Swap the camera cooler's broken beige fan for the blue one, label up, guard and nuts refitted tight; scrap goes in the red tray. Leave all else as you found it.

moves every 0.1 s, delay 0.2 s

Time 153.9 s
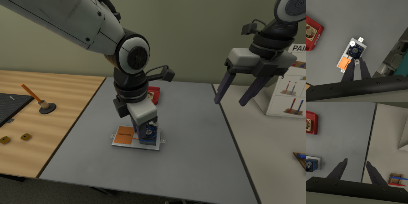C546 R567574321500600500599500489074e623525275 L489588299500600500553500415019e447471261 E496546

L500507500
L500506500
hold
hold
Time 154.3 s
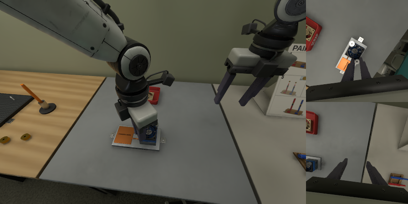C546 R567574321500600500599500489074e623525275 L489591298500600500553500415019e448472263 E496546

L500501500500513500500e490503507
L500501499500529500500e477509517
L500501499500542500500e470514521
L500501499500550500500
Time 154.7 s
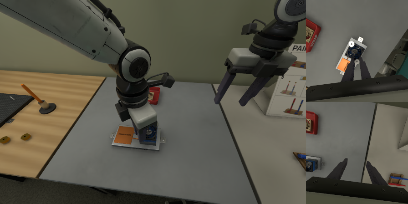C546 R566574321500600500599500489074e623525275 L489592299500600500546500411019e447473264 E496546

L500501499500554499500
L500501499500555499500e479516516
L500501499500555500500
L500501499500555500500
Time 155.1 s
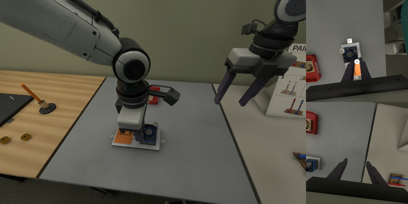C546 R567574321500600500599500489074e623525274 L489592299500600500478500402019e435479273 E496546

L500501499500555500500e484518514
L500501499499554500500
L500501499499554500500e488517511
L500501499500555500500
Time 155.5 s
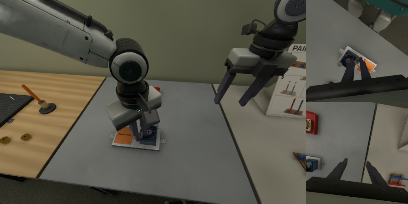C546 R567574321500600500599500489074e623525274 L490592299500600501414500450019e428487279 E496546

L500501499500555500500
L500501499500555501500e492517509
L500501499500555501500
L500501499500555501500e494514507
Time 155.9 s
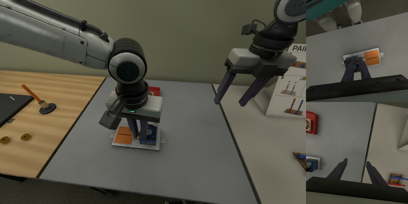C546 R567574321500600500599500489074e623525274 L489592299500600500404500529019e422494283 E496546

L500501499500555500500
L500501499500554501500e495514507
L500501499500554501500
L500501499500555500500e497512505
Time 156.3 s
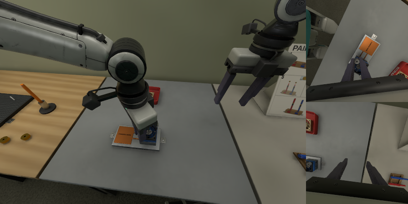C546 R567574321500600500599500489074e623525275 L489592299500600500456500590019e419501286 E496546

L500501499500555500500
L500501499500555500500
L500501499500555500500e498512504
L500501499500554500500
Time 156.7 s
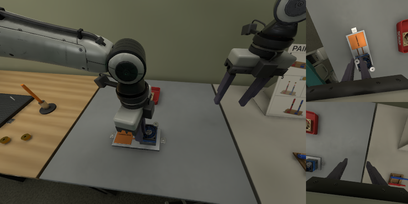C546 R566574321500600500599500489074e623525275 L489592299500600500536500593019e417507289 E496546

L500501499500554500500e498510503
L500501499500555500500
L500501499500555500500
L500501499500554500500e500510503
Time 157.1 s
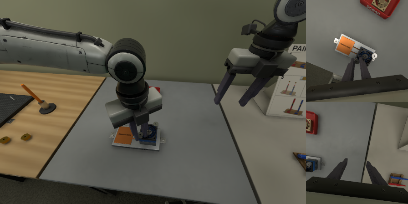C546 R567574321500600500599500489074e623525274 L489592299500600500593500538019e416512290 E496546

L500501499500554500500
L500501499500555500500e500508502
L500501499500555500500
L500501499500553500500
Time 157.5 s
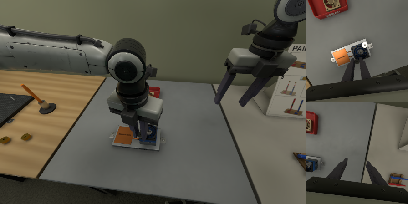C546 R567574321500600500599500489074e623525274 L489592299500600500595500468019e415517292 E496546

L500501499500545500500e501507502
L500501499500535500500
L500501499500520500500
L500501499500507500500
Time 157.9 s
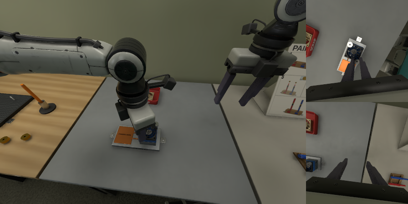C546 R567574321500600500599500489074e623525274 L489592299500600500537500407019e415520292 E496546

hold
hold
L500501499500500500510
hold
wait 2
